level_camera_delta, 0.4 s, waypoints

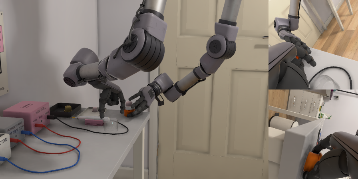R -25 438 1465, -90 42 -15, 15 -4 -99, 68, tips 20 36 125, 24 85 126, 5 153 102, -20 145 97, -43 116 92. L -81 388 1278, 0 100 0, -68 0 -73, 50, tips 15 -2 124, 24 -91 126, 5 -44 74, -11 -41 65, -27 -38 60. Base. Camera 455, 0 23 97, 100 0 0

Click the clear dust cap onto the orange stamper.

R500502500501501498486t503519494i498481498m500499501r500500500l500501499 L498500500499500500499t500500500i500501500m500500499r500500500l500500500 B500500500
